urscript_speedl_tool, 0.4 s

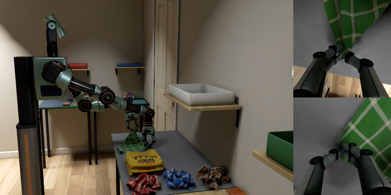R 21 636 1670, 4 100 8, -90 0 43, 0, tips 0 -6 145, 12 4 146, -12 5 147. L -93 611 1906, 21 97 -12, -96 18 -23, 0, tips 0 3 144, 12 -4 148, -12 -2 145. Base. Camera 1413, 0 18 98, 100 -1 0

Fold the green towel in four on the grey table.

speedl(in_tool([0.006, 0.007, -0.052, 0.00, -0.09, 0.00]), a=5) # right
rq_move(255) # right
set_thumb([0.000, 0.000, 0.000]) # right
set_index([0.000, 0.000, 0.000]) # right
set_middle([0.000, 0.000, 0.000]) # right
speedl(in_tool([0.016, -0.005, -0.027, 0.06, 0.06, 0.02]), a=5) # left
rq_move(254) # left
set_thumb([0.000, 0.000, 0.000]) # left
set_index([0.000, 0.000, 0.000]) # left
set_middle([0.000, 0.000, 0.000]) # left
set_base([0.000, 0.000, 0.000])
